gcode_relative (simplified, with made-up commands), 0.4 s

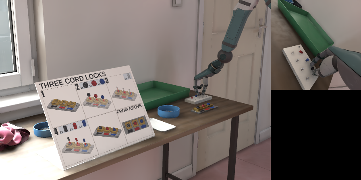R 557 -150 31, 0 0 -100, 95 -32 0, 0, tips 5 37 124, 26 55 125, 6 45 78. Base. Camera 551 1752 563, 18 -95 -27, -98 -18 0

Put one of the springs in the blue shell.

G91 G1 X0.0 Y0.0 Z0.0 A0.0 B0.0 C0.0 S4.6
M100 (thumb) 1.1 -0.9 0.2
M100 (index) -1.6 1.4 0.0
